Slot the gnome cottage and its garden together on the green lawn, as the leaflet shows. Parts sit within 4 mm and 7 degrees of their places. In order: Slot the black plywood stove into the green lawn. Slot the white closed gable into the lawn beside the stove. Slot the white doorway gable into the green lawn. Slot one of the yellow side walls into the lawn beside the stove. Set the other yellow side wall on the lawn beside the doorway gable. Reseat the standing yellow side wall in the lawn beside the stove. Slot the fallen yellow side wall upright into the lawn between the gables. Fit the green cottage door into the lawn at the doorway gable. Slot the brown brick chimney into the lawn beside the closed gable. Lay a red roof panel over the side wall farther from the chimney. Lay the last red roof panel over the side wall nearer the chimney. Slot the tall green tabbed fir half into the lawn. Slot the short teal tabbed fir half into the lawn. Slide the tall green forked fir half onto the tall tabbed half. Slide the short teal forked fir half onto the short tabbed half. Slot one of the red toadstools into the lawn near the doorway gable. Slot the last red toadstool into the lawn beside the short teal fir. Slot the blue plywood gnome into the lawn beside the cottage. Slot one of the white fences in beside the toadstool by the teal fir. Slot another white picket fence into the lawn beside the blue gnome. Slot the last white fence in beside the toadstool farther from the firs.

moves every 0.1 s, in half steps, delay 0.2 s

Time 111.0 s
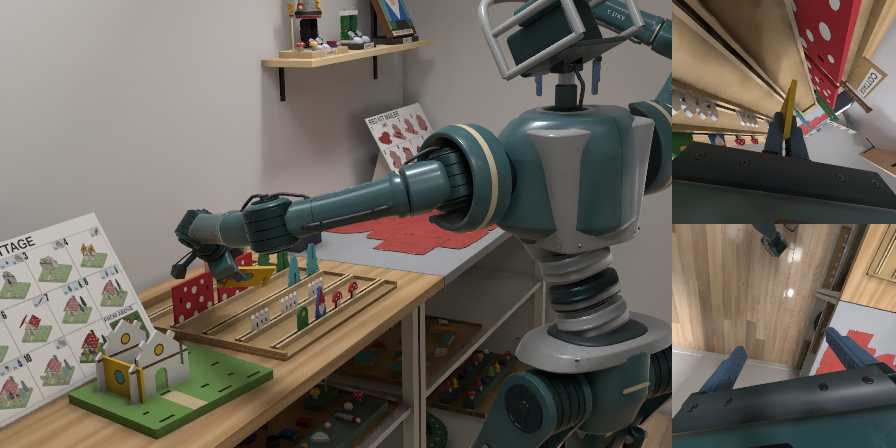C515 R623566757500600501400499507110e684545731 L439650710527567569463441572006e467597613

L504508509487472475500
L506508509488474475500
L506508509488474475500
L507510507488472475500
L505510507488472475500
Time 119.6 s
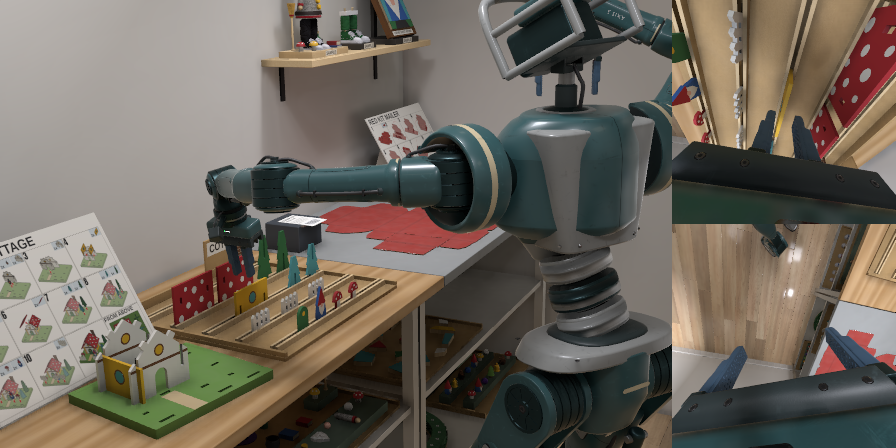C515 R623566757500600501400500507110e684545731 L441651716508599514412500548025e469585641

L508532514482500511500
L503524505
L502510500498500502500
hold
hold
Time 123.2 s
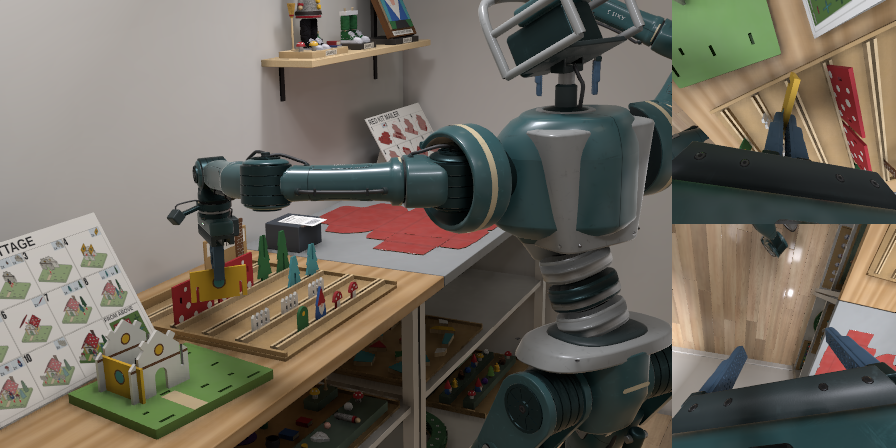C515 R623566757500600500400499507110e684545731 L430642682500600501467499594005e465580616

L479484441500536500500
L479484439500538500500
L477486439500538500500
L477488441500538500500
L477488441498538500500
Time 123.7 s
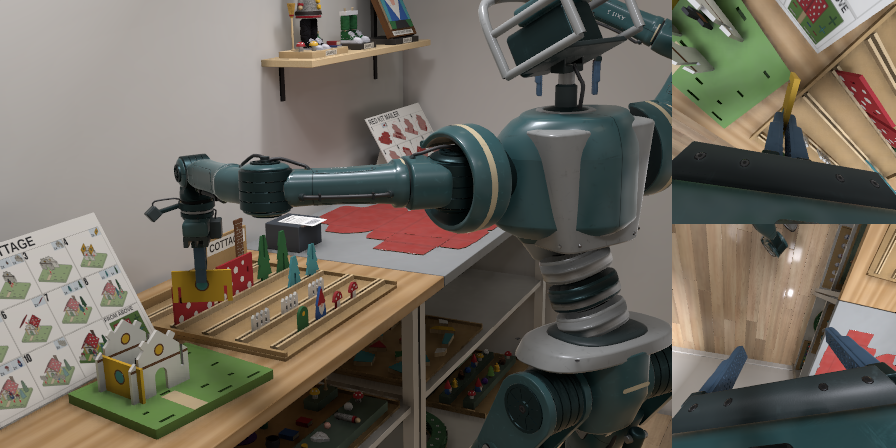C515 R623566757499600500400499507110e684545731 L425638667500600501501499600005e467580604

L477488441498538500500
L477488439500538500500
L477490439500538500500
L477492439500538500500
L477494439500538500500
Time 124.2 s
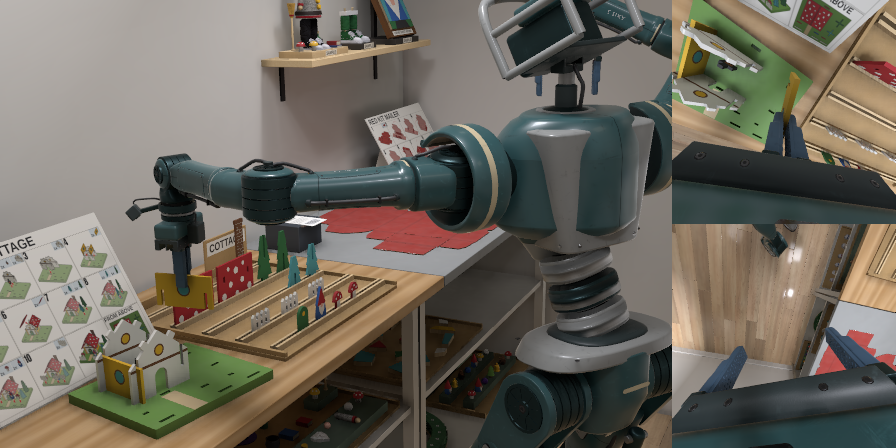C515 R623566757500600501400499507110e684545731 L419635651500600501534499594005e469580595

L476500434500534500500
L475506430500530500500
L480518447500518500500
L488528469500508500500
L494522487
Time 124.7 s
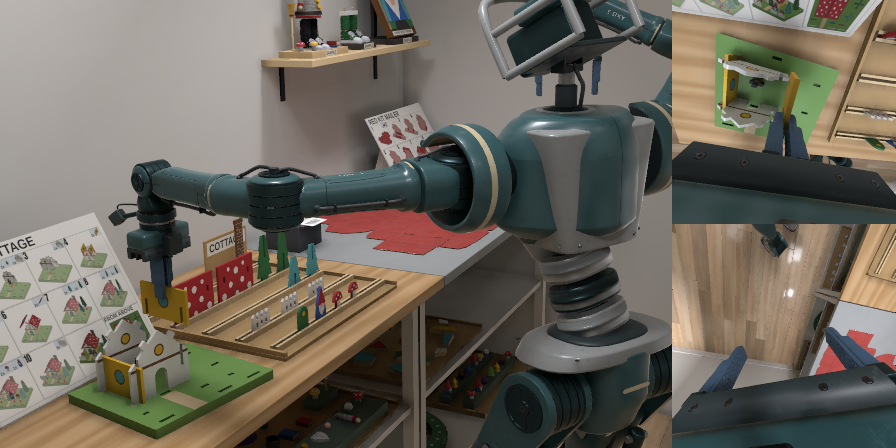C515 R623566757499600501400499507110e684545731 L413636634501600502559498581005e472581588

hold
hold
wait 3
L502502502
hold
hold
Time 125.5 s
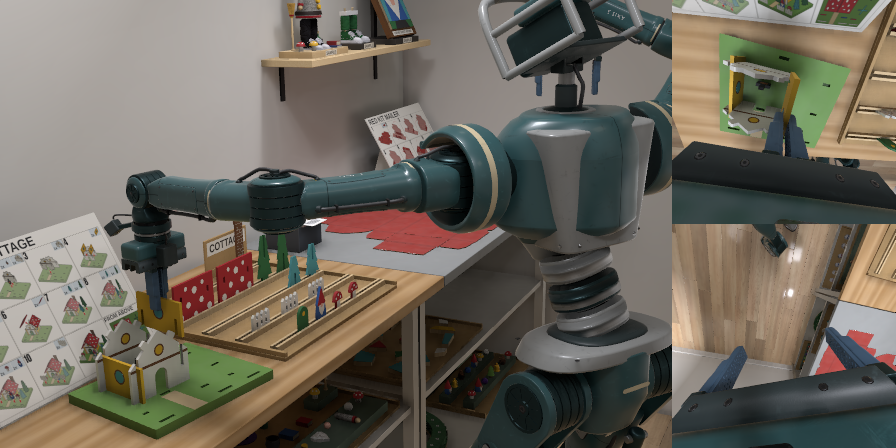C515 R623566757500600501400499507110e684545731 L412639633501600502559498581005e472581587

hold
L500502500
L500506500500502500500
L500510500
L500512498
L500512498
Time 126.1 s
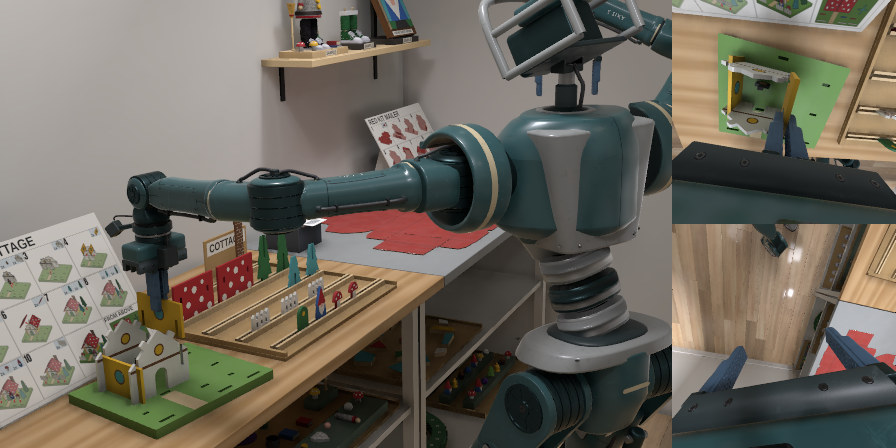C515 R623566757500600501400499507110e684545731 L413640633501600502560498580005e472581587

L500512500
L500512500
L500512500
L500512500
L500512500
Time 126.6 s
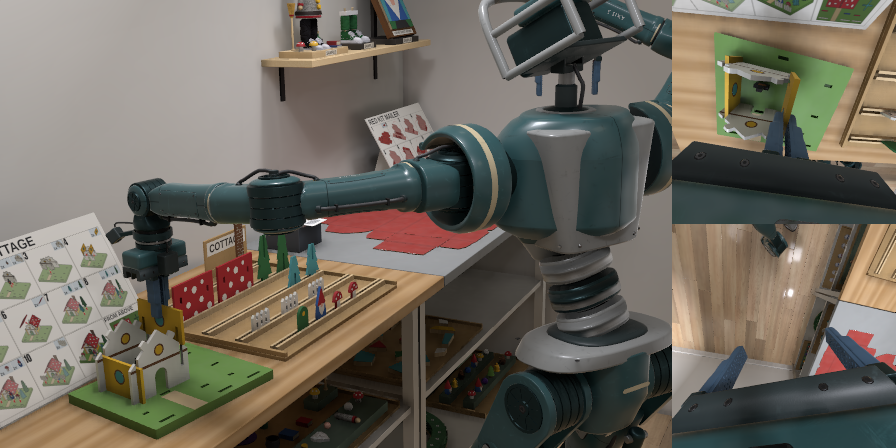C515 R623566757500600501400499507110e684545731 L413643633501600501560499580005e472582588

L500512500
L500512500
L500510500
L500510500
L500512500
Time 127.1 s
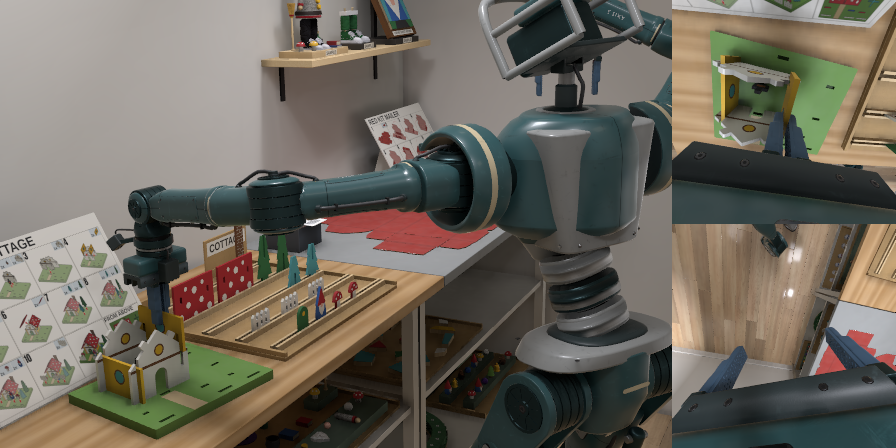C515 R623566757500600501400499507110e684545731 L413647633501600501560499580005e472582588

L500512500
L500512500
L500512500
L500512500
L500512500
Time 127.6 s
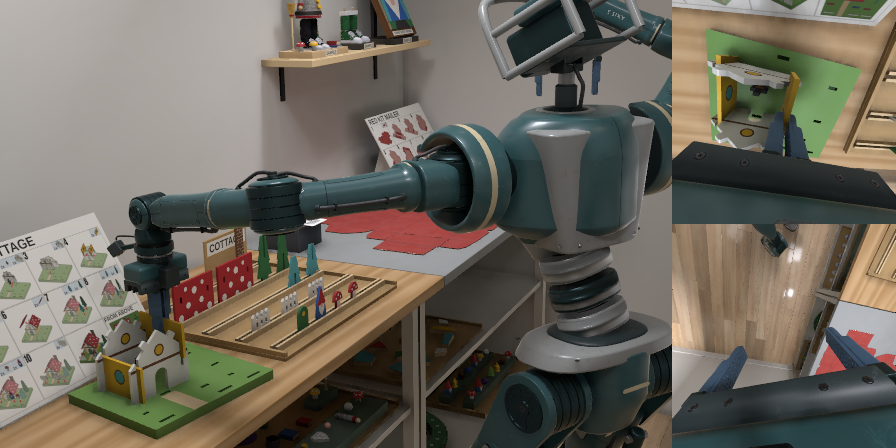C515 R623566757500600501400499507110e684545731 L413650633501600501560499580005e471582588

L500512500
L500512500
L500512500
L500512500
L500512500
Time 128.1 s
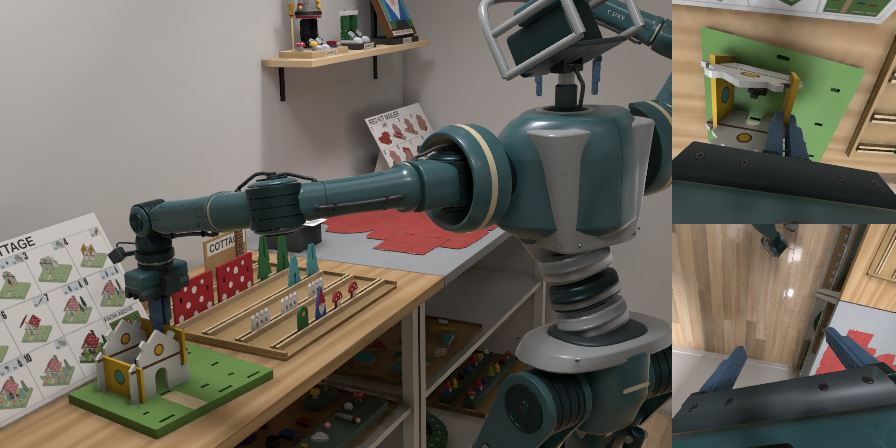C515 R623566757500600501400499507110e684545731 L413653633500600501560499580005e471583589

L500510500
hold
hold
hold
L502512500
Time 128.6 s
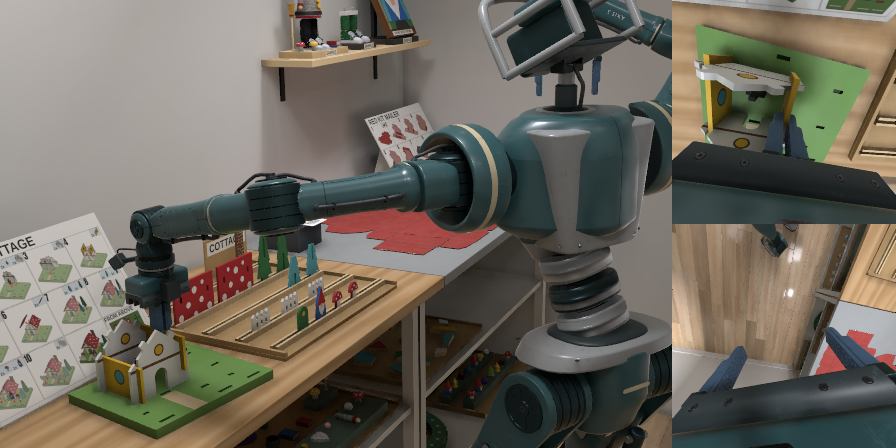C515 R623566757500600501400499507110e684545731 L412655633500600501560499580005e471583589

L500524500
L500530500
L500524500
L500518500
L500510500500500502510
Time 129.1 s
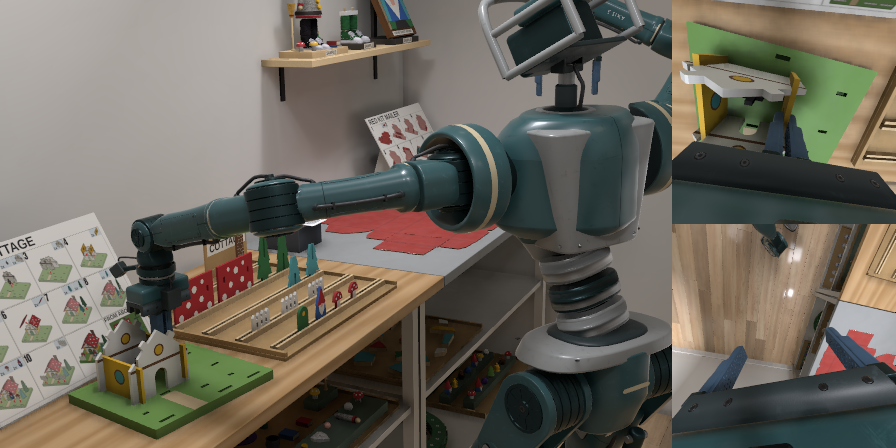C515 R623566757500600501400499507110e684545731 L413660633500600501560499580005e471584591

L500506500498500500509
hold
L500500500500500500500
L500494500
L500472500
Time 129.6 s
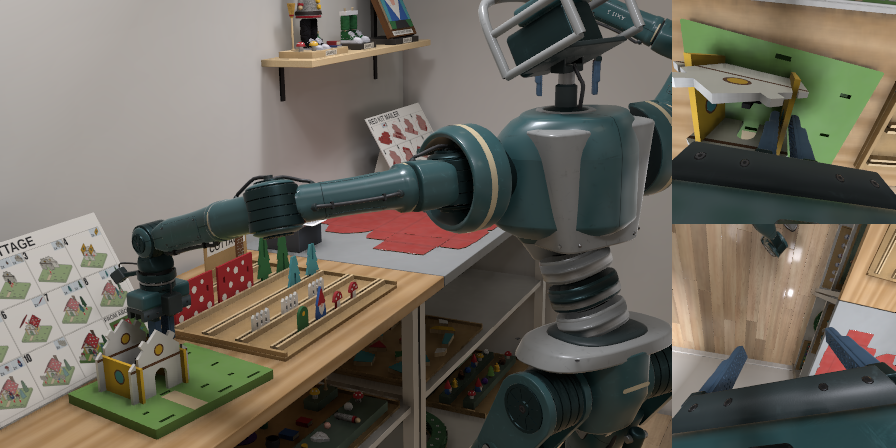C515 R623566757500600501400499507110e684545731 L412662633500600501560499580015e470584591

L504448503
L514444511
L532454523502498502534
L553468541
L571478553503496505500
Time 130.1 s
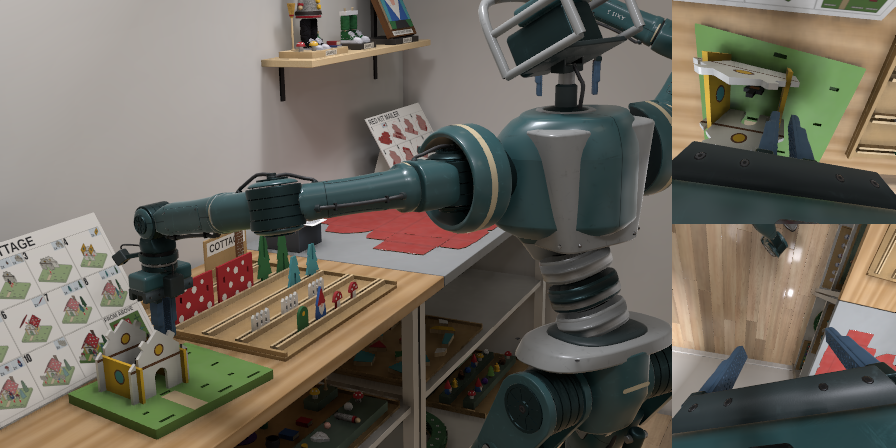C515 R623566757500600501400500507110e684545731 L416651635499600501559499580020e472583587

L582484563505494507500
L586490562505494507500
L585496563505494505500
L583498563505494505500
L585502565505496505500
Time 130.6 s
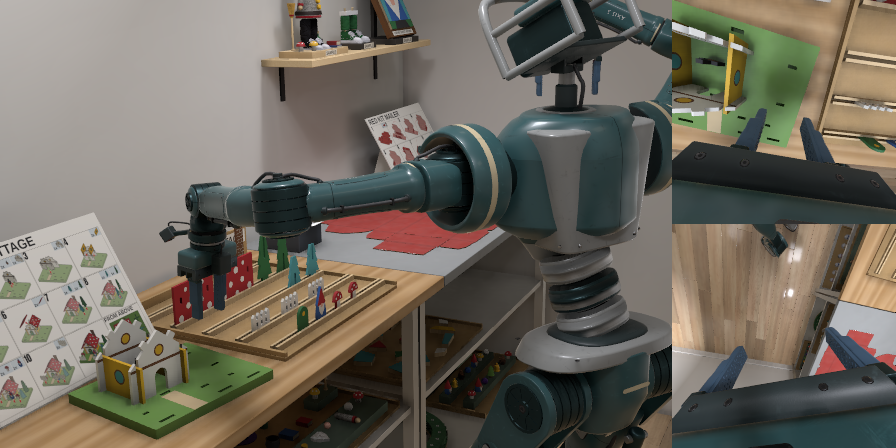C515 R623566757500600501400500507110e684545731 L436647650493600504556500583048e474582583

L587504566505496507500
L583506563505494507500
L583506563505494505500
L583510563505494505500e480502551
L583516565505494505500e478502563
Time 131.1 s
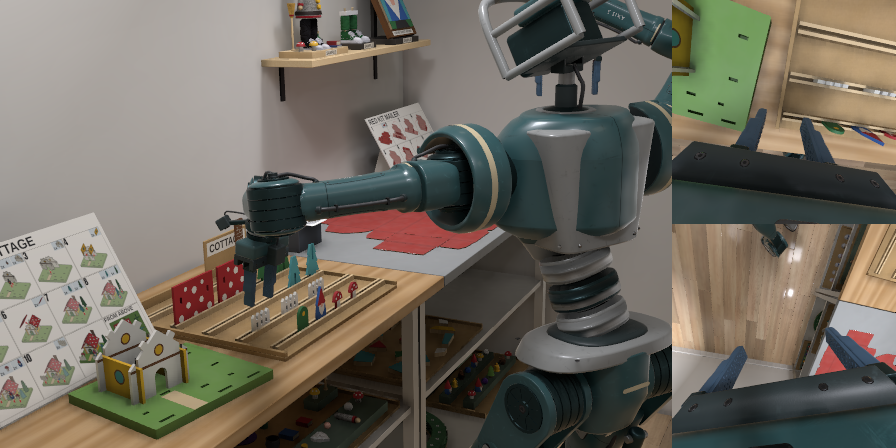C515 R623566757500600501400500507110e684545731 L457648667487599507552501586048e471583590

L577522564505494505500e480504571
L567528556503496505500
L545532539
L520536522502500500500
L504524509
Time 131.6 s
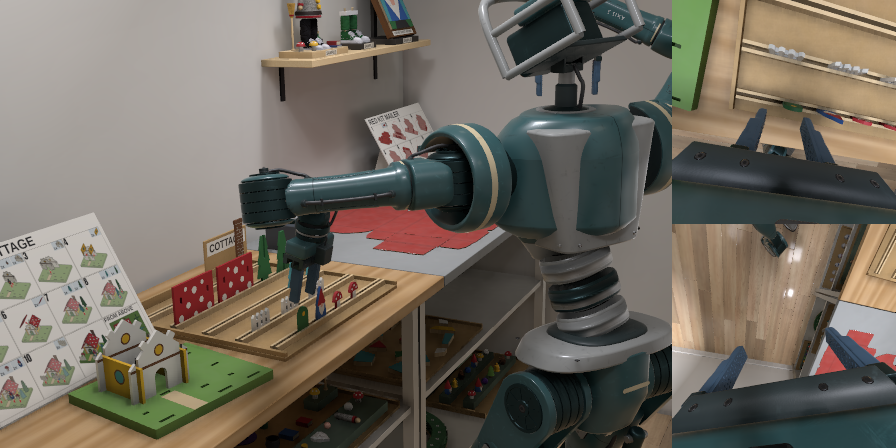C515 R623566757500600501400499507110e684545731 L475655682482598509549501587048e466585607

hold
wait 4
L498500500
hold
hold
L500500498
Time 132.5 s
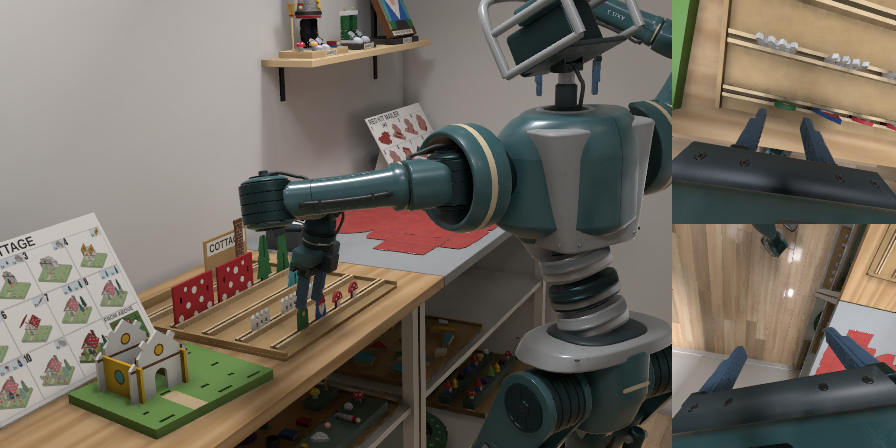C515 R623566757500600501400499507110e684545731 L476658683482598510548500587048e466586608

hold
L500502500
L495520503500498500500
L493538505
L493544505
L493538505
L495528503
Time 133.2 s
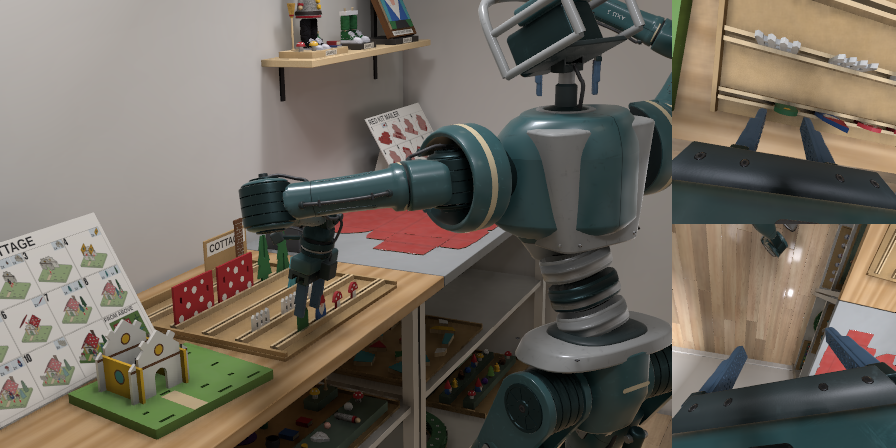C515 R623566757500600501400499507110e684545731 L474664684482598510548500588048e466588610

L496518501
L498508500
hold
hold
L500500500500500500460
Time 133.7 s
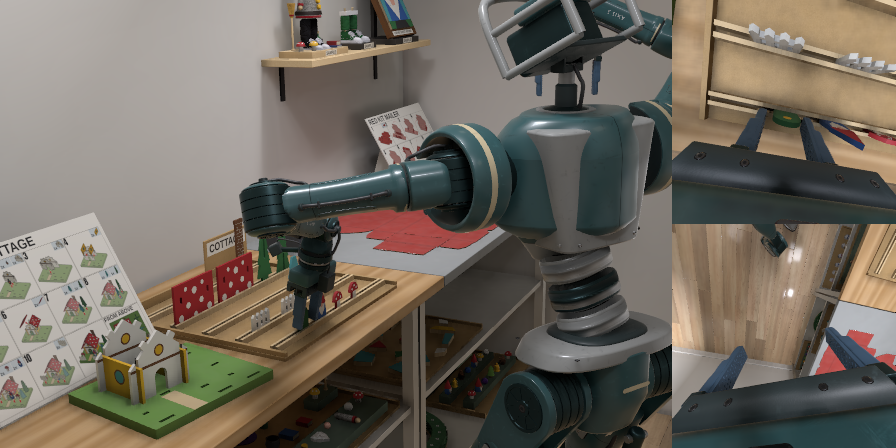C515 R623566757500600501400499507110e684545731 L474668684482598510548500588048e466590611

L500500500500500500460
L500500500500500500460
L500500500500500500461
hold
hold
L500488500
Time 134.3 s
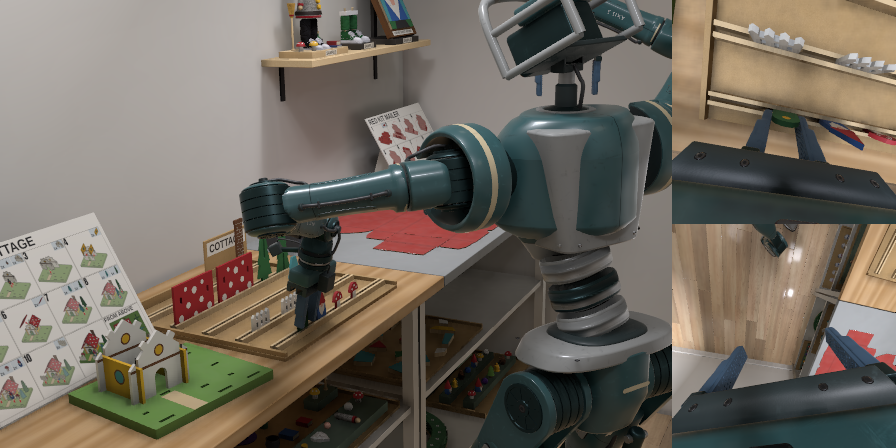C515 R623566757500600501400499507110e684545731 L474668684482598510548500588033e466590611

L498466498
L494452476
L488456445
L482466417502502502500
L474476401503504505500
L468482394503506505500
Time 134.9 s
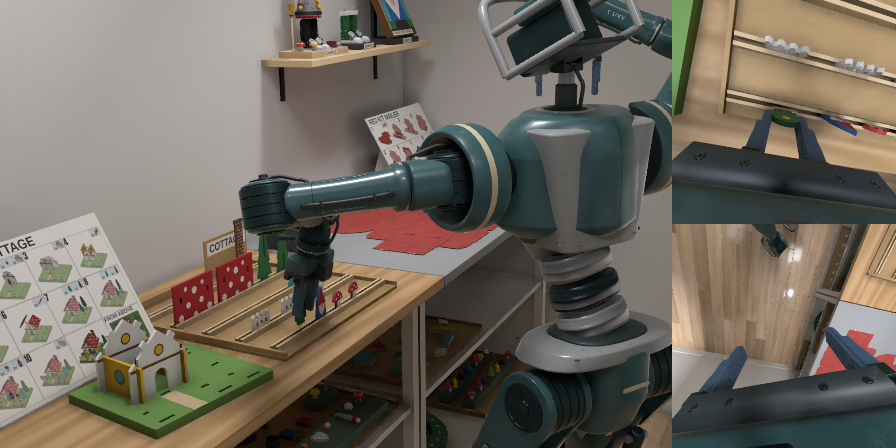C515 R623566757500600500400499507110e684545731 L472659677482598510548500588033e468586598

L462488393501506504500
L453492395501504504500e564482390
L446494400503504505500e570486402
L438496402503506505500e571488416
L432496409503506507500e564488435
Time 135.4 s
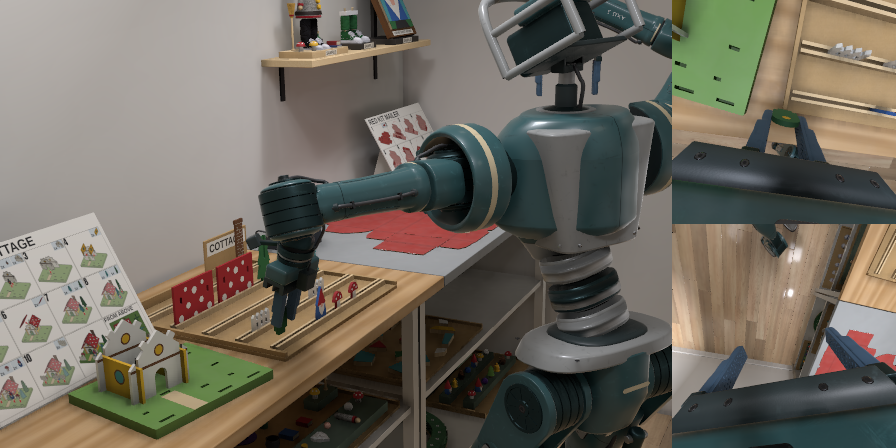C515 R623566757499600500400499507110e684545731 L464656652478597513552500586033e480581573

L423500414503504507500e552490453
L416502418503504507500e539490467
L410504428503506507500e521500484
L407508435503506507500
L404512441503506505500
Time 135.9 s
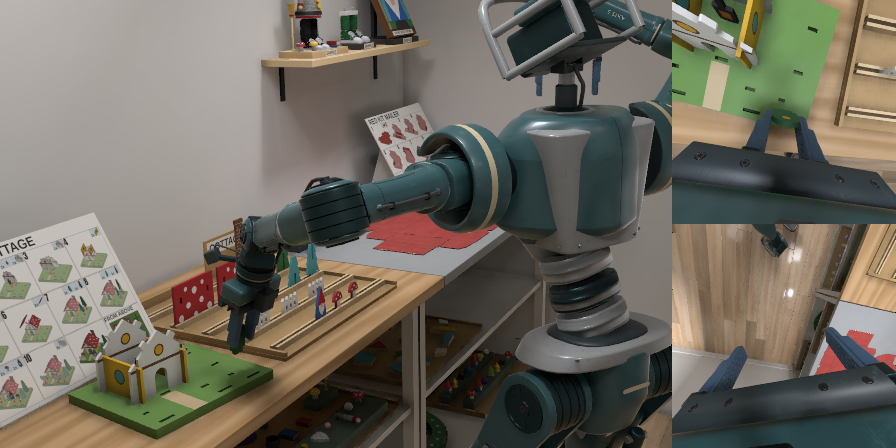C515 R623566757499600501400499507110e684545731 L443655626474595518556499583033e496578557

L402518446501504504500
L418526462501504504500
L443534481
L469530494
hold
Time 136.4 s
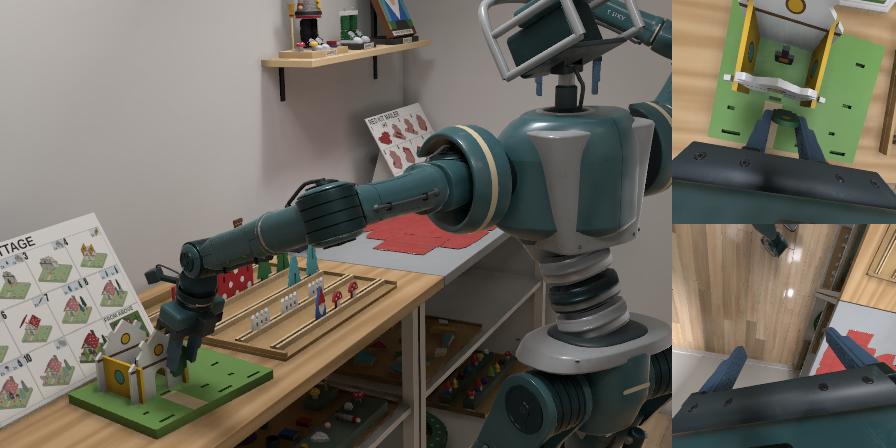C515 R623566757500600501400499507110e684545731 L420660613471593522559499581033e491580561

L498504500
hold
hold
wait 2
L502502500
hold
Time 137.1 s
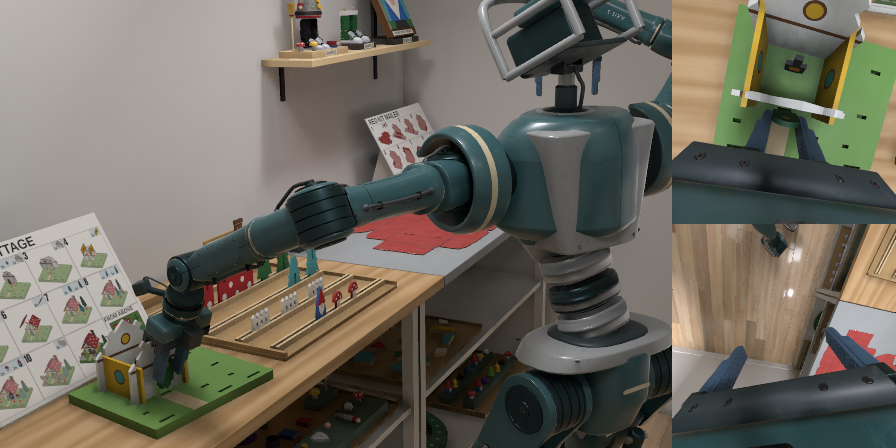C515 R623566757500600501400499507110e684545731 L418663612471593522559500581033e489580562

hold
hold
L497506504
L495514505
L497516504
L500514502e496508501
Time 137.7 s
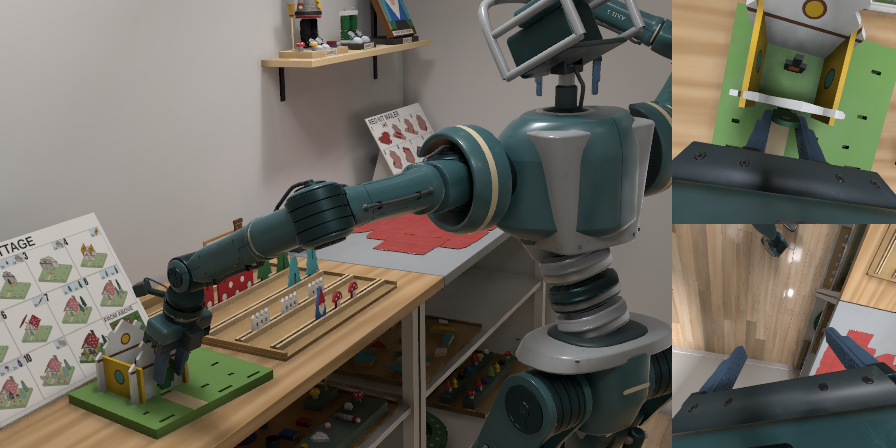C515 R623566757500600501400499507110e684545731 L417664613471593522559500581033e489580563

hold
L500504500
L502502498
L505502497500500498500
hold
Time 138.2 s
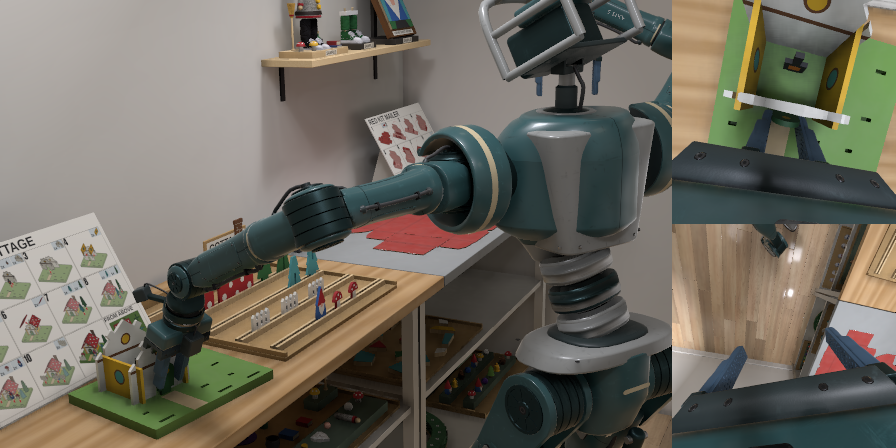C515 R623566757499600501400499507110e684545731 L417666613470593522559500581033e488581563

L505502497
L502502498497500495500
L500504498494500491500
L500506500492500488500
L500508502490500488500
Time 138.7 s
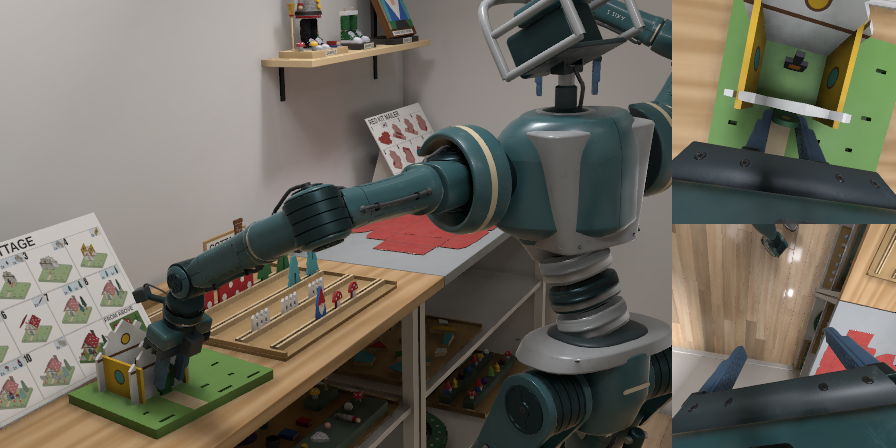C515 R623566757500600501400499507110e684545731 L418666613472594521559499581033e488581563

L500514502489500486500
L498518502489500486500
hold
hold
hold
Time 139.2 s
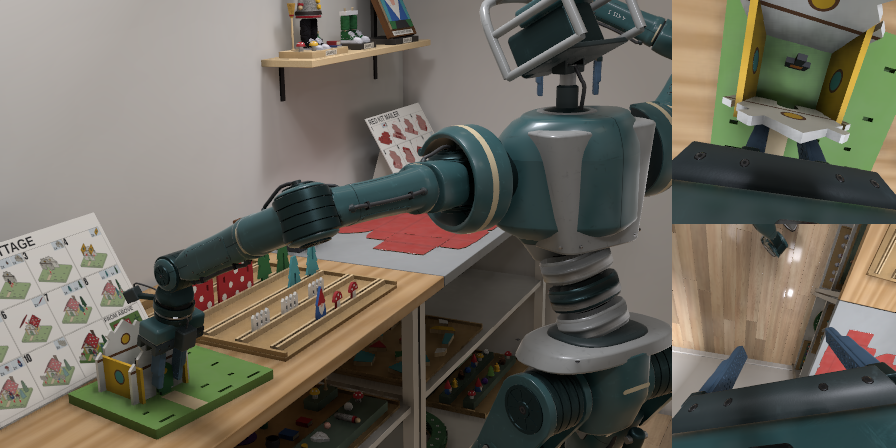C515 R623566757499600501400499507110e684545731 L417668613483598513559499581033e483582569

hold
L500502502500500498511
hold
hold
L500498500
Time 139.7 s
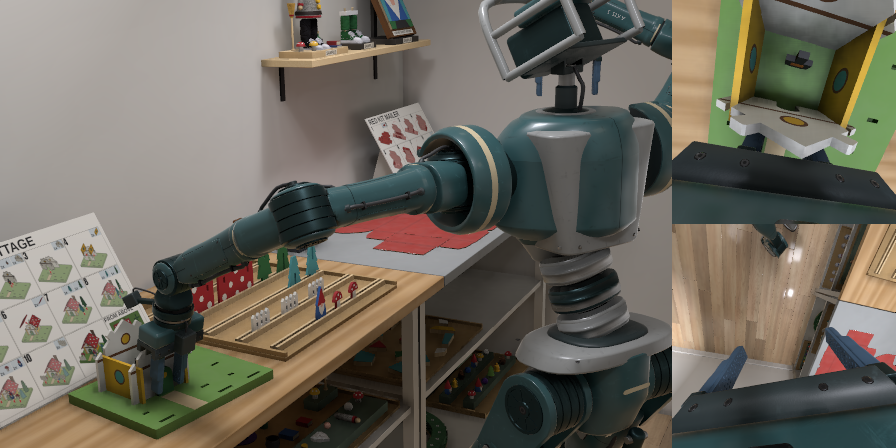C515 R623566757500600501400499507110e684545731 L417668614483598514559499581043e483582570

L502482498
L507452493
L518436493
L527440497500502500500
L544454515500508500481
